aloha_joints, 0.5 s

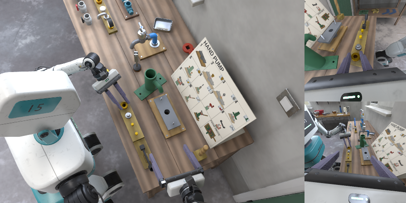R joints 20 66 9 107 -52 87 -38, 396 -254 267, 15 87 -47, 95 -25 -16, 128. L joints 6 33 -10 126 -105 83 -40, 376 91 46, 16 -75 -64, -98 -21 0, 35. Torso joints 289. Base. Camera 212 -410 1375, 20 31 -93, 85 -53 1
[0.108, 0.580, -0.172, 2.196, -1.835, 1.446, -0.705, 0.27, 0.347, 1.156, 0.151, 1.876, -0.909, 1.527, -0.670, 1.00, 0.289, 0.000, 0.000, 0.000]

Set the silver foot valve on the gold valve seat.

[0.173, 0.580, -0.175, 2.227, -1.825, 1.476, -0.616, 0.19, 0.261, 1.132, 0.181, 1.990, -0.972, 1.436, -0.631, 0.69, 0.289, 0.000, 0.000, 0.000]
